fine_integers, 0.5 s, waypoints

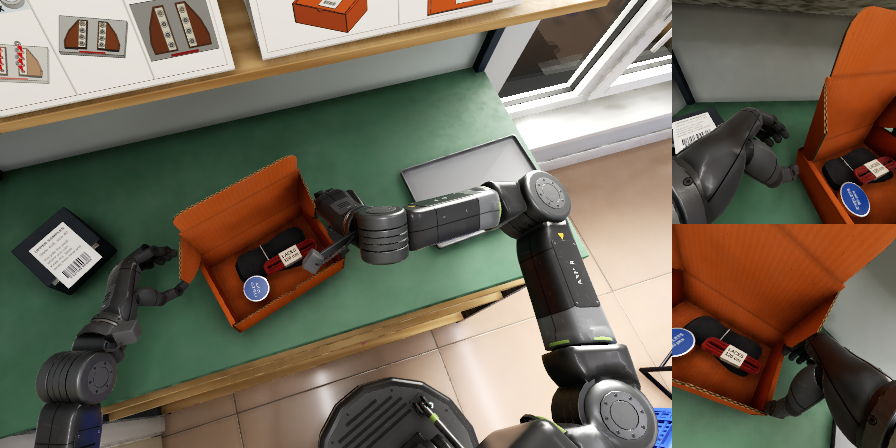R 533 -115 938, 2 4 -100, 99 -13 2, 77, tips 13 -1 124, 21 91 125, 4 91 125, -13 91 122, -27 92 108. L 631 153 954, 5 -68 -73, -97 15 -20, 44, tips 15 -17 124, 21 -76 126, 4 -76 125, -12 -77 122, -27 -79 109. Base. Camera 308 65 1652, 29 -26 -92, -61 -79 3
53347,-11476,93775,-23513,-20535,-727,7703,1298,-115,12374,2117,9109,12471,364,9068,12534,-1282,9101,12159,-2723,9163,10833,63131,15252,95438,16020,-20332,8457,4388,1451,-1714,12402,2147,-7574,12587,420,-7630,12507,-1242,-7653,12179,-2742,-7862,10909,0,0,0

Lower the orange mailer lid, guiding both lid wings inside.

53482,-11501,91981,-23527,-20363,-342,6189,2311,1933,12476,2117,8910,12569,360,9054,12533,-1287,9117,12159,-2748,9315,10817,63340,14338,103924,16668,-19873,8416,4403,1463,-1701,12403,2143,-7567,12589,422,-7636,12503,-1237,-7578,12175,-2744,-7792,10906,27,7,3
